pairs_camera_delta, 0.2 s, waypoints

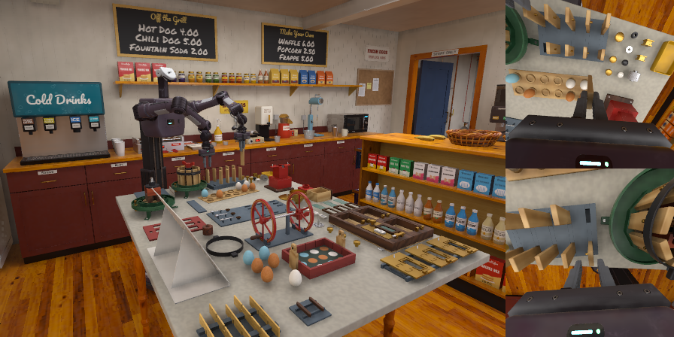R -325 -22 2226, 1 98 22, -80 14 -59, 29. L -75 -133 2182, 1 97 22, 78 -15 61, 10. Base. Camera 621, -1 -98 -22

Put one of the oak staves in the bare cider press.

R: position x=-1 y=+0 z=-1 | L: position x=-1 y=+0 z=-1 rotation rx=+0.1 ry=+0.0 rz=+0.0 grip=-10 | base forward=+0 left=+0 turn_left=+0.0
